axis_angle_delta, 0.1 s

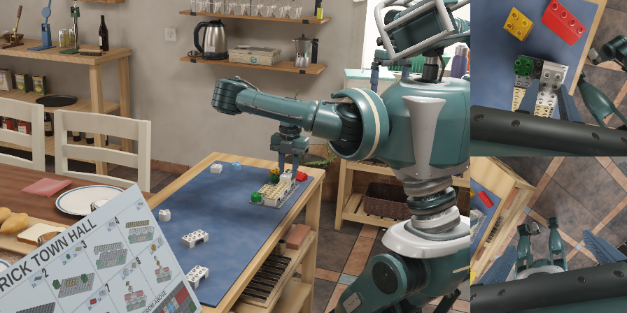R 322 -142 317, 0 0 -100, 0 -100 0, 110. L 374 184 62, 0 -1 -100, -78 -62 0, 31. Base. Camera -1013 1104 722, 83 -44 -35, -46 -89 2

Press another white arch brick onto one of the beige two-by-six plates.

right position: 0.1 0.1 0.1
left rotation: 0.43 0.90 0.03 0.4; gripper: 4.6
base: 0.0 0.0 0.0
